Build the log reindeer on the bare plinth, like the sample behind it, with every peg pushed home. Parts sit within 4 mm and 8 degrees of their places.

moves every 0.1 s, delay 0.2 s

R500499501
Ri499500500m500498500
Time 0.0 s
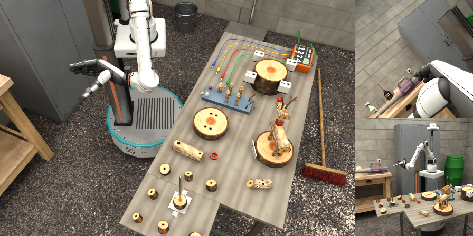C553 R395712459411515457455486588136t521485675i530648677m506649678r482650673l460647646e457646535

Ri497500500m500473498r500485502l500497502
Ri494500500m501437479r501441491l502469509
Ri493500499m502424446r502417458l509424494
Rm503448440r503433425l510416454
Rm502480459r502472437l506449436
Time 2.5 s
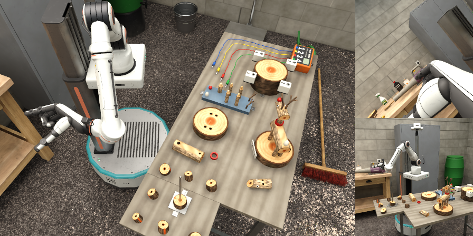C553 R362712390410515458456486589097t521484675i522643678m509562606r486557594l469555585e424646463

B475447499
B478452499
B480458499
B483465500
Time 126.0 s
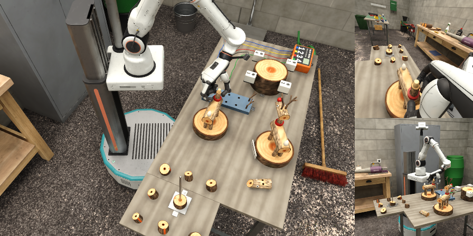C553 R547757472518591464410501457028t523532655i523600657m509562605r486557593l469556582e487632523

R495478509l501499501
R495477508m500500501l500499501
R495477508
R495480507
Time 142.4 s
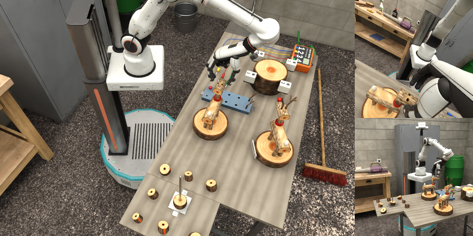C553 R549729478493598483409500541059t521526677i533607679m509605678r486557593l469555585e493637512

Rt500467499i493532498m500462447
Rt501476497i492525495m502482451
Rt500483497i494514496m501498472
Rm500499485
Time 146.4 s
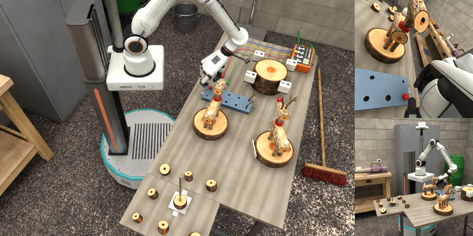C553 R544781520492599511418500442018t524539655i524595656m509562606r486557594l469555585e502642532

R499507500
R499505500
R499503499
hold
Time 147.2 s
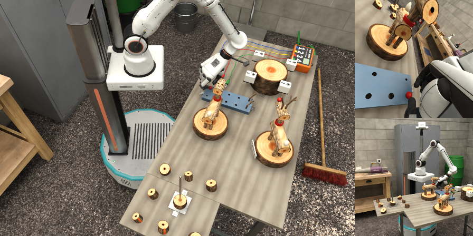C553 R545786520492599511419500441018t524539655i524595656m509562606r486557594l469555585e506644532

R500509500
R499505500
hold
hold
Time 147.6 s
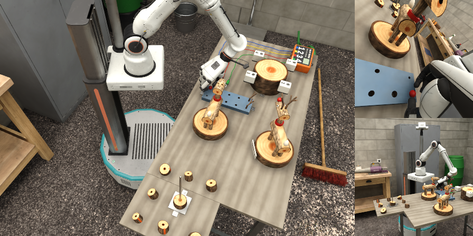C553 R545790520492599511419500441018t524539655i524595656m509562606r486557594l469555585e508647532

hold
Rt500505500i500495500
hold
Ri500495500
Rt500502500i501495500
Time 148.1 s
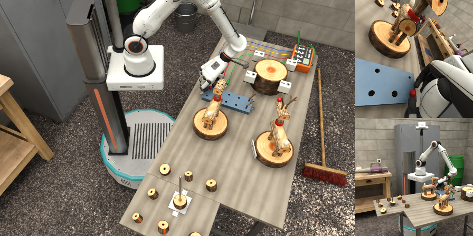C553 R545790520492599511419500441013t524543655i524591657m509562605r486557594l469555585e508647532

Ri501495500
Rt500502500i501495500
Rt500503500i500495500
Rt500504500i500495500
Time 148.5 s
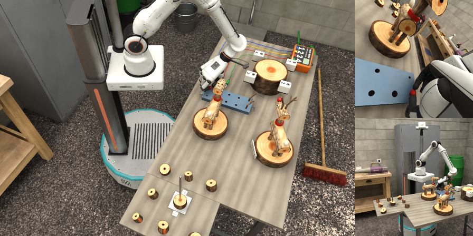C553 R545790520492599511419500441008t524545655i526586657m509562605r486557594l469555585e508647532

Rt500504500i500495500
Rt500500499i500499499l501500499
Rt501502498i501497498m500500497r500500497l501500497
Ri501496497m500499495r500500496l501500496
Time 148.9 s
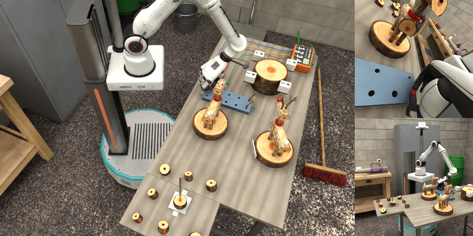C553 R545790520492599511419500441004t524547655i525583657m509562605r486557594l470555585e508647532

Rt500504499r500500496l501501496
Rm500500495r500500496l501501496
Ri500497499m500500495r500500496l501501496
Rm500500496r500501496l500501497
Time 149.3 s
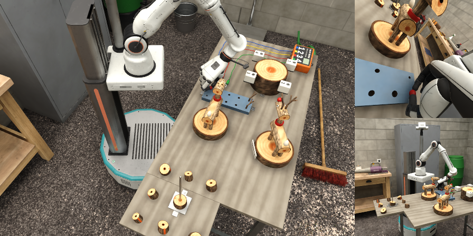C553 R545790520492599511419500441003t524547655i526582656m509561600r486557589l470556580e508647532

Rm500500496r500501496l500501497
R499494499
R499483500m500501497r500501497l500501497
R500475499499498501500
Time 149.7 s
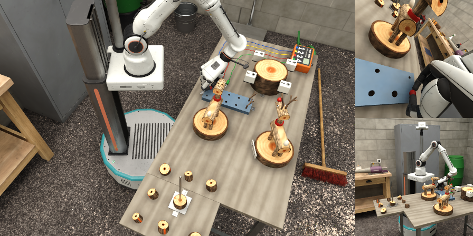C553 R545790520492599511419500441003t524547655i526582656m509561595r486557584l470558576e508647532

R501473498498496503500m500502498r499502498
R505474495497491507500
R509473491494484512500
R511473489492480516500
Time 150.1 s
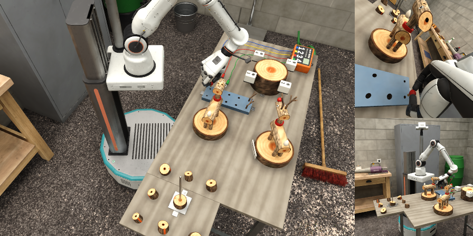C553 R545778519486599508424495435004t524548655i526582656m509563591r486559582l469558574e504643533

R511473489491479517500
R511474489491479517500
R510474490491478517500
R510474490490478517500
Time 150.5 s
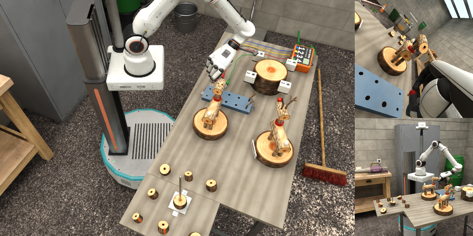C553 R549766513463592490451472418004t524548655i526582656m509564591r486559582l469558574e508647538

R509474489490478517500
R509475489491478517500
R508474489491478517500
R508475490490478517500
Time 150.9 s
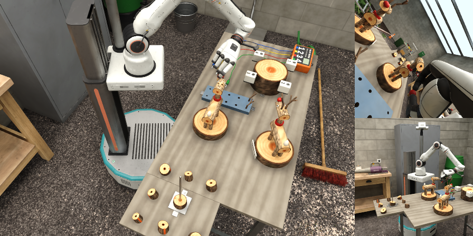C553 R553754507449579465488454412004t524548655i526582656m509564591r486559582l469558574e509649542

R507475489490478517500
R507475489491478517500
R506474489491478516500
R504478489492480514500
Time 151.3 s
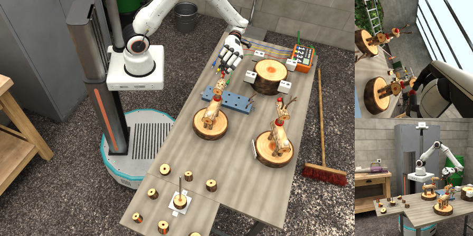C553 R556742502447559439529445421004t524548655i526582656m509564591r486559582l469558574e506647546

R502485488494485511500
R499494486495490508500
R496502485
R495505489
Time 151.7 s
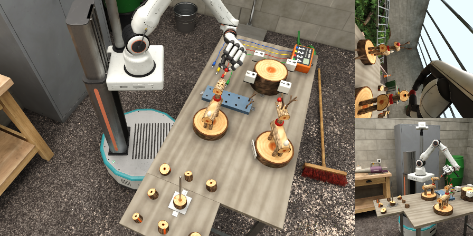C553 R558734496454544423555446436004t524548655i526582656m509564591r486559582l469558574e501643545

hold
R498500499500499500500
hold
hold
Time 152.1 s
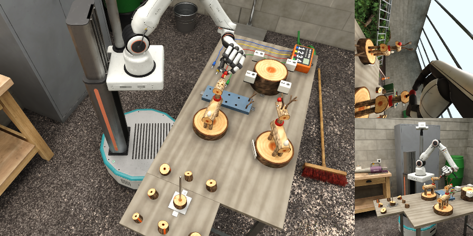C553 R557736493454543422556446437004t524548655i526582656m509564591r486559582l469558574e501642544

R498499498
R496500497500499499500
R495501496
R496502496
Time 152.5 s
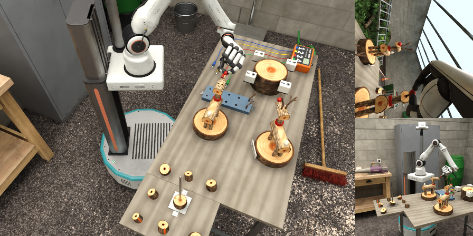C553 R557736493455543422557446438004t524548655i526582656m509564591r486559582l469558574e501642544

R497502495
R497502495
R497502496t501504498r500501500
R497502496
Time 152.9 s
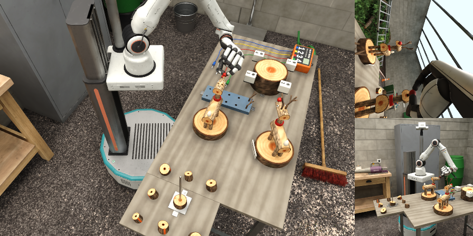C553 R555737491456543422557446438004t524548655i526582656m509564591r486559582l469558574e501642544

R497501496
R497501495
R498502495
R498502495
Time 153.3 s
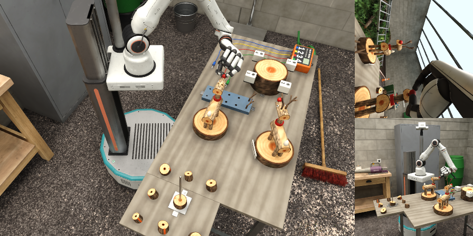C553 R554738489456543421557446438004t524548655i526582656m509564591r486560582l469558574e501642543

R497502497
hold
R499499499
hold
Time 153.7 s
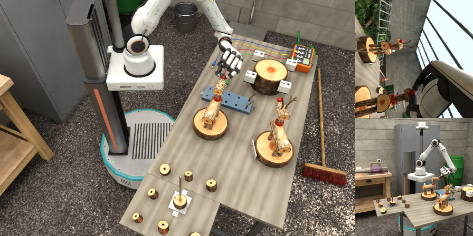C553 R554739488456543422557446438004t524548655i526582656m509564591r486560582l469558574e501642543

R499499499
hold
Rt501503499i501498500
Rt500501500i500499500
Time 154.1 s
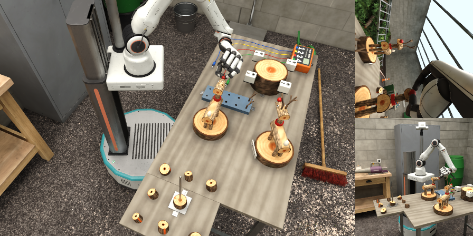C553 R554739488456543422557446438004t524548655i526582656m509564591r486560582l469558574e501642543

Rt500499500i500501500
Rt500498500
Rt500498500i500502500
Rt500497500i500503500
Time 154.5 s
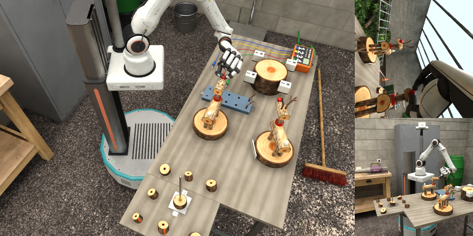C553 R554739488456543421557446438006t525546655i526583657m509564591r486560582l469558574e501642543

Rt500495500i499507500m500499502r500499502l500499502
R499499500t499492500i498510499m500499507r500500504
Rt500495500i499508500m500499510r500499505l501498508
Rt500498500m500500508r500500505l501498506
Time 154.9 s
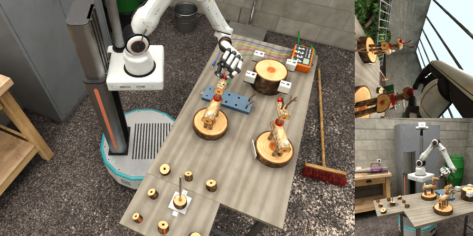C553 R554739488456543422557446438014t524541655i525590656m509562594r486559584l469558575e501642543

Rm500500506r500500505l500500504
Rm500500504r500500503l500500503
Rr500500503
Rr500499502
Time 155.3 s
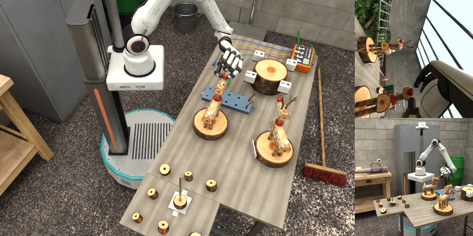C553 R554739488456543422557446438018t524539655i524594657m509562604r486559590l469556582e501642543

R500499501r500499502l501500501
R504495508
R508491515r500499502
R509489517
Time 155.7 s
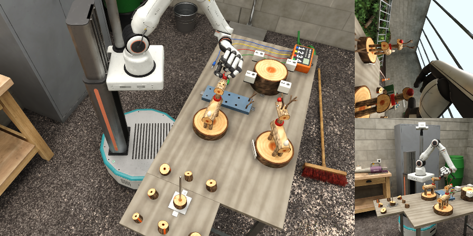C553 R555738490456543422557446438018t524539655i524595657m509562605r486558593l470556584e501642543

R508491515
R504495508
R500498502
hold
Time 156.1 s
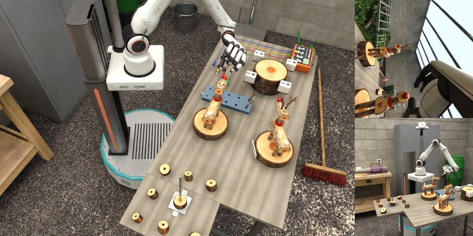C553 R559734496456543421557446438018t524539655i524595657m509562605r486557594l470556584e501642545

hold
hold
hold
R499500498
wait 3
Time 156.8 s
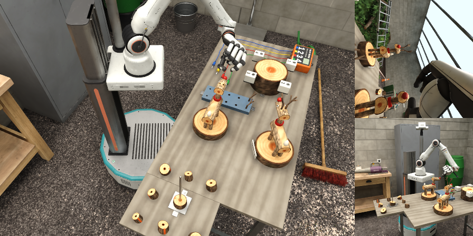C553 R559735496456543422557446438018t524539655i524595657m509562605r486557594l470556584e501643545

Rt500499502i499502503
Rt500491511i497513514
Rt499474521i496532521
Rt501458518i498543514
Rt500460508i501534503
Rt498473499i502515499
